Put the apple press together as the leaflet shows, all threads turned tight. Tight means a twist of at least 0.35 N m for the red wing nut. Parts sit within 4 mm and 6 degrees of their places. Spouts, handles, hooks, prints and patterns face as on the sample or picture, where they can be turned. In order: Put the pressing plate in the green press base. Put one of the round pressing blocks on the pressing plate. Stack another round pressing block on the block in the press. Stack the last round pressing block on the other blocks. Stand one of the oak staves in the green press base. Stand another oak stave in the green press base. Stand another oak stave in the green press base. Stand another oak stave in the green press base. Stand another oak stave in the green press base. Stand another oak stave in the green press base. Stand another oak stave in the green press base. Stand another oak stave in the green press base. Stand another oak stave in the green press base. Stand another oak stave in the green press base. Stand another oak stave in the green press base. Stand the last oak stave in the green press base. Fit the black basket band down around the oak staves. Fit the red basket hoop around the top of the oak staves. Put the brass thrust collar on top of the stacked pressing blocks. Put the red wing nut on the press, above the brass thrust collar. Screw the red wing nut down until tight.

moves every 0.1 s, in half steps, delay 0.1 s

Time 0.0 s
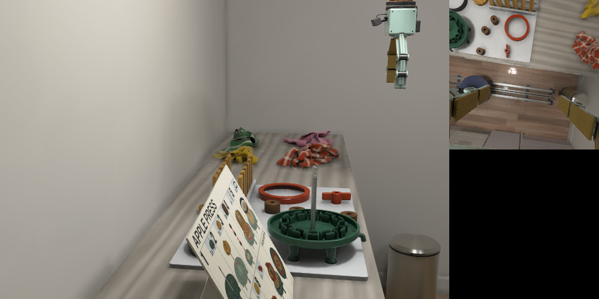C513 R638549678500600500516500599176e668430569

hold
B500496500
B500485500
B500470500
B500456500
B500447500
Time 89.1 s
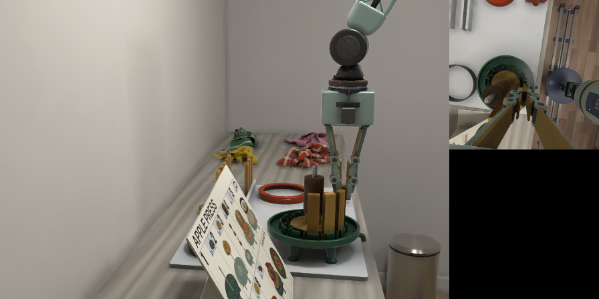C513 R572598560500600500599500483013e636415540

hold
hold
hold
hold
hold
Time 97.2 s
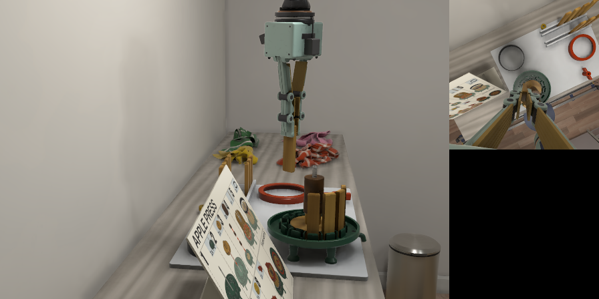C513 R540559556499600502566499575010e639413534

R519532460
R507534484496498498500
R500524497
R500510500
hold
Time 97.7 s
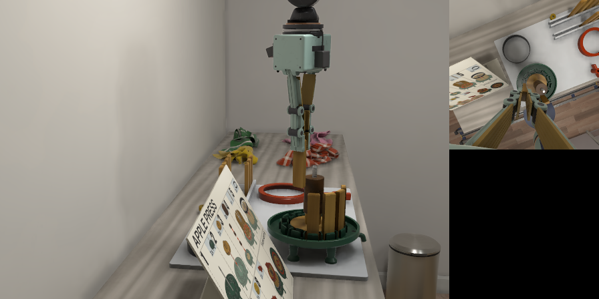C513 R544566549500600500564500577010e639413531

hold
R498516501
R498536501
R498564501
R500582500
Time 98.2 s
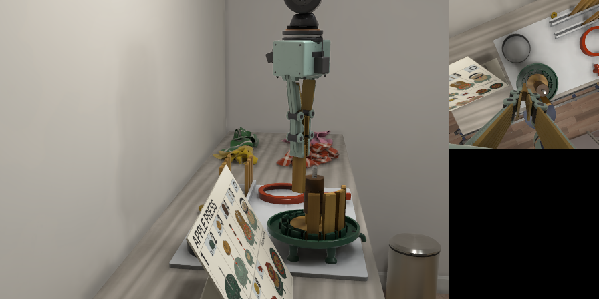C513 R544570549500600500564500577010e637414531

R500590500501500502500
R500584500
R502566499
R500548500
R500534500
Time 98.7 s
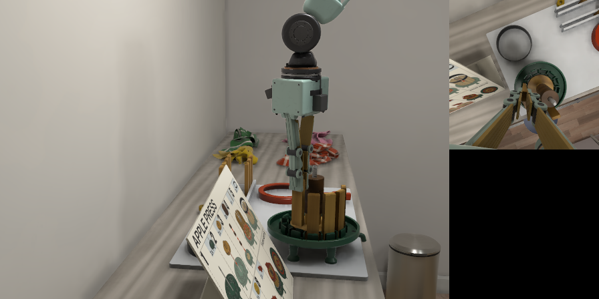C513 R544591549501600500564500577010e624420534

R500528500
R500524500
R500518500
R500512500
R500510500
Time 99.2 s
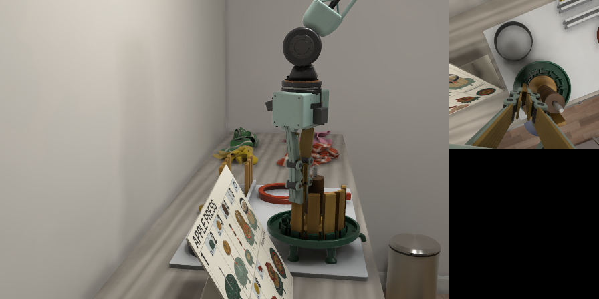C513 R544597549500600500564500577010e619423535

hold
hold
R500504500500500500512
hold
hold
hold
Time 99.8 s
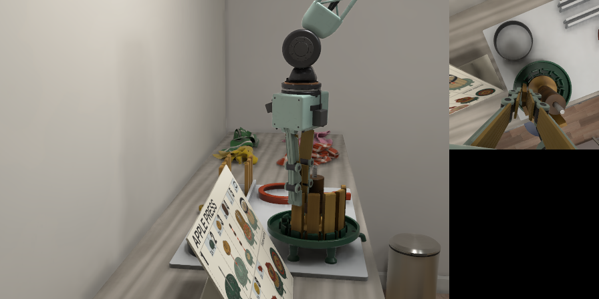C513 R544598549500600500564500577023e618423535

hold
hold
hold
hold
hold
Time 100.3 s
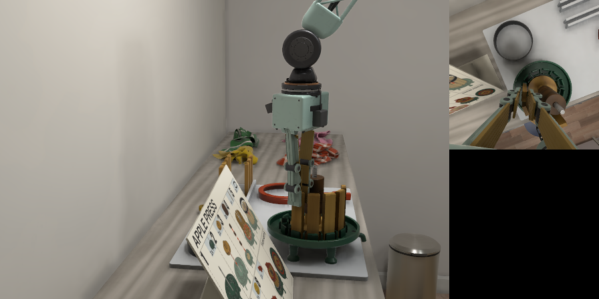C513 R544598549500600500564500577022e619423535

hold
hold
R500482500
R500460500
R501432502
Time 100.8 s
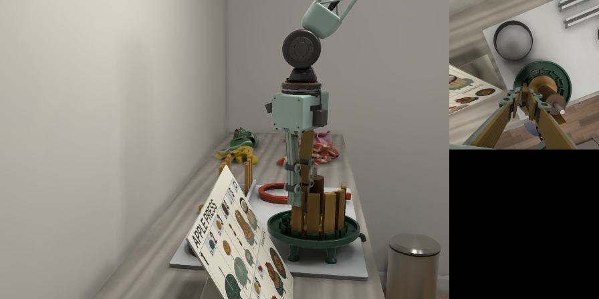C513 R544597549500600500564500577022e619423535

R500414506500500500508
R495412528500504500500
R489422552499510498500
R481444582499518498500
R476462602500524497500
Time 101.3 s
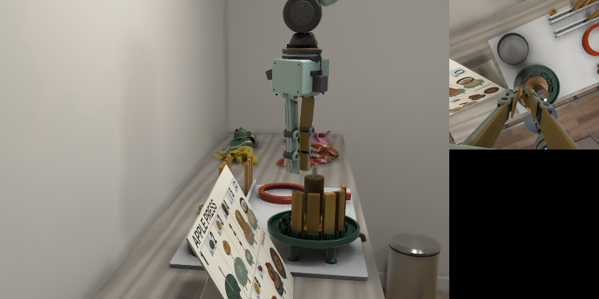C513 R543577554499600500566501575030e631417535

R477480614502528499500
R475490619502530499500
R475498619503532500500
R473504620503532500500
R475512619503532500500
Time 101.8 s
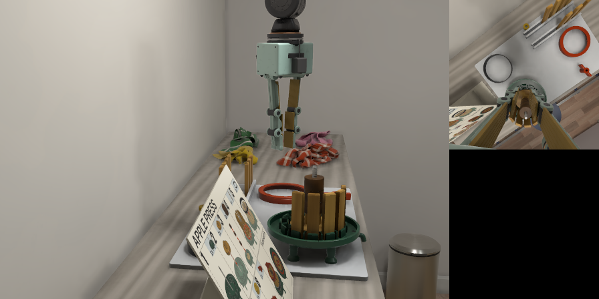C513 R537571581500600498582501557030e628420547

R475514619503532500500
R474518617506532500500
R474520617506532500500
R475524616506532500500
R477528617504532502500
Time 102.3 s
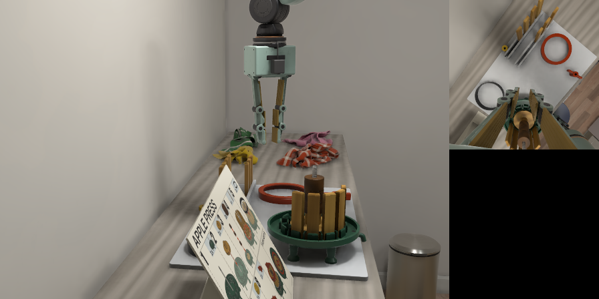C513 R530574611501600498595500532030e619429563

R475532616504532502500
R475532616504532502500
R474536614504530502500
R477540612504530502500
R477546612504530502500
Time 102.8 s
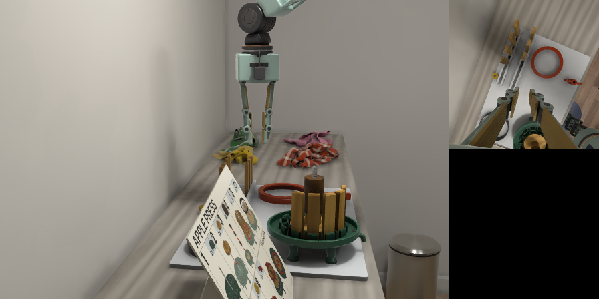C513 R524581639501600498600499505030e610442581

R477552606504528502500
R480560596504522502500
R482564578504514502500
R489558549
R495548522
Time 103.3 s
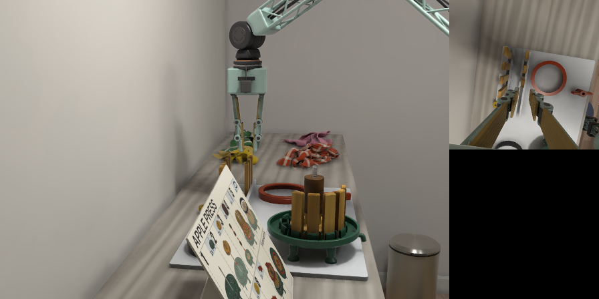C513 R519594664501600498599499484030e601460598

R500526506
hold
hold
hold
R501512502
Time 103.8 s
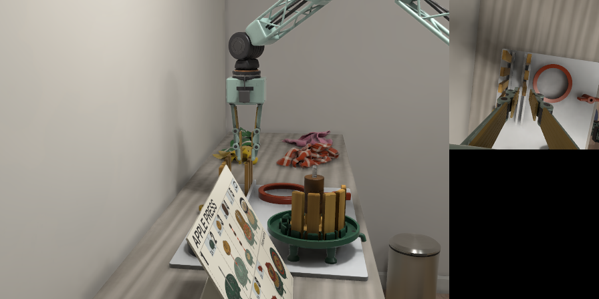C513 R518600667500600499599500484030e600463601

R503524500
R501536502
R500542500
R500536500
R500526500
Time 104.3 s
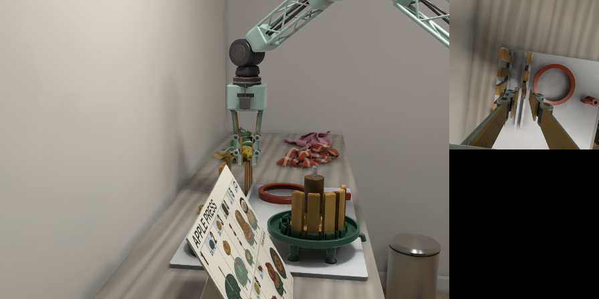C513 R518607667500600500599500484030e598465602

hold
R500506500
hold
R500500500
R500500500500502500470
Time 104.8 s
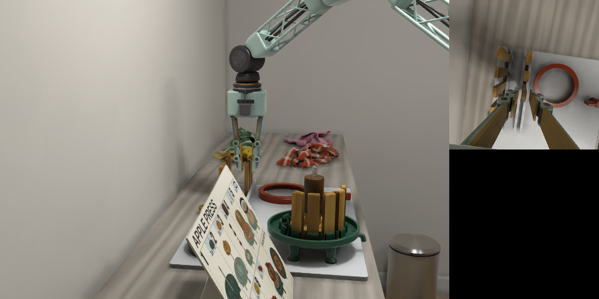C513 R518610667500600500599500484030e597467602

hold
R500500500
hold
hold
hold
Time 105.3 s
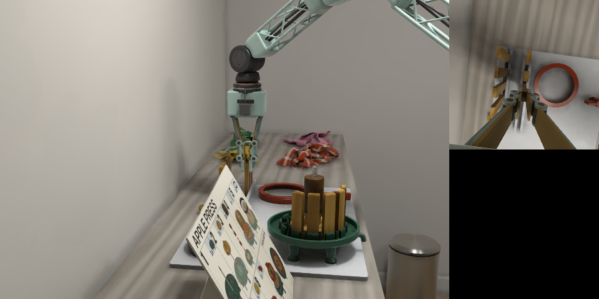C513 R518610667500600500599500483011e597467602

hold
R500494500
R500486500
R500466500
R502448499
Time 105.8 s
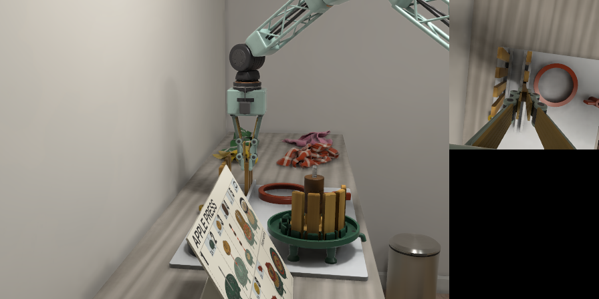C513 R518608667500600500599500483010e598466602

R508428485500498500500
R517418467500496500500
R531418444500492500500
R540424427499488498500
R545436417497486497500
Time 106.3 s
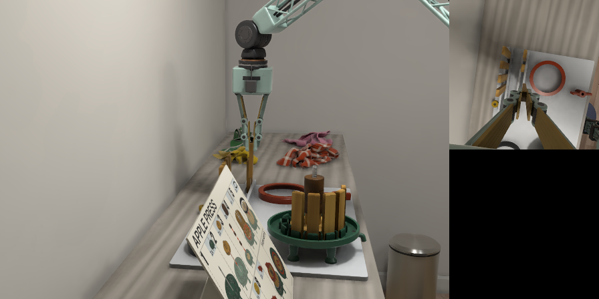C513 R523590659499600501599502487010e605454594

R547442413497486497500
R548448409496484495500
R550450407496484495500
R550454405496484495500
R552458403497484497500
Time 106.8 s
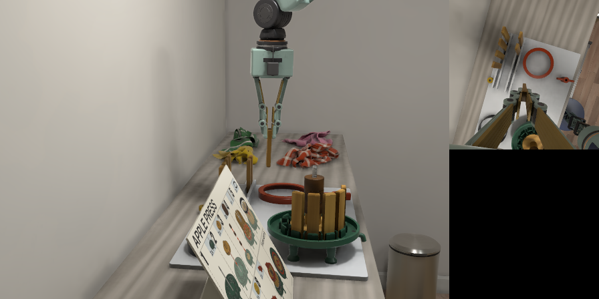C513 R535576637499600502600501500010e619434577

R552460403497484497500
R552462403496484495500
R552464403496482495500
R553468402495482497500
R555470401495484497500
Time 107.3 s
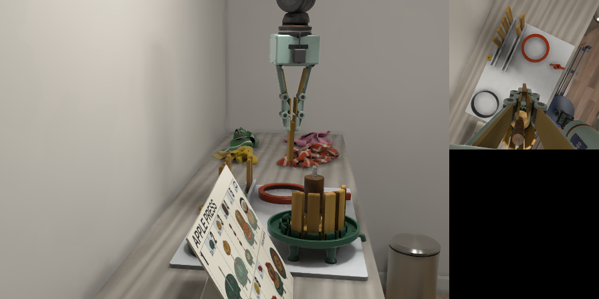C513 R548566612499600502599501515010e634420560

R553474402496484495500
R553476399497484497500
R553480399497484497500
R555486398496484498500
R552494401495486497500
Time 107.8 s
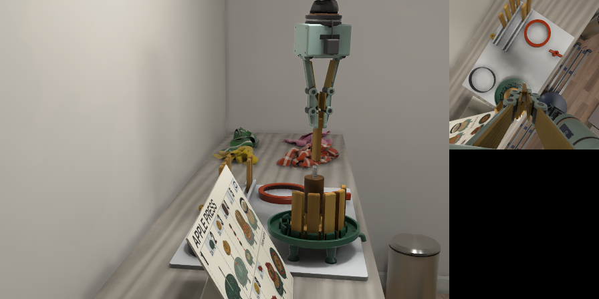C513 R562559586499600503596501529010e650410543

R547508413495490497500
R537520429495494497500
R522534458
R510534481
R500524497
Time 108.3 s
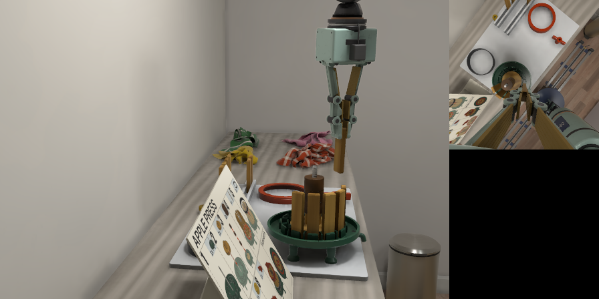C513 R572564569499600501594500535010e660407534

hold
hold
R500516500
R500536500
R500564500
